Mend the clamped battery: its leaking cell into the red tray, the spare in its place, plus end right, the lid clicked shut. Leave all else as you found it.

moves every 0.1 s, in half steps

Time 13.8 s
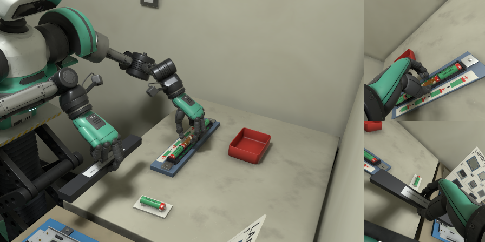C529 R464637432500600500588500453030t515522624i523567626m506567625r490543555l478542551e385593378 L516653490500600500411500546025t515473625i524435626m507433626r490460566l479461560e471629580

L496524500t500494500i500506500m500506500
L497516499i500506500m500506500
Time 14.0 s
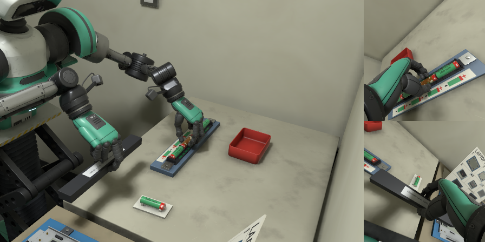C529 R464637432500600500588500453030t515522624i523567626m506567625r490543555l478542551e385593378 L516656490500600500411500546017t515470625i524439626m507437626r490460566l479461560e470630581

L500508500t500500499i500506500m500506500
Li500501499m500506499
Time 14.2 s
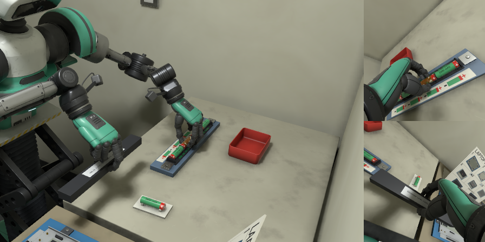C529 R464637432500600500588500453030t515522624i523567626m506567625r490543555l478542551e385593378 L516656490500600500411500546016t515470625i524440626m507440626r490460566l479461560e470630581

Lt501487497i499506498m499505498r500500499
L498504501t503467487i497515494m499512493r500500497l500500498
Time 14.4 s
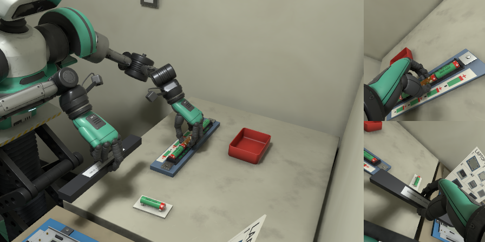C529 R464637432500600500588500453030t515522624i523567626m506567625r490543555l478542551e385593378 L516656490500600500411500546015t515471624i524441626m507441626r490460566l479461560e470630581

Lt506452474i495523489m498520488l500500497
Lt508450470i495526487m498522486r500500497
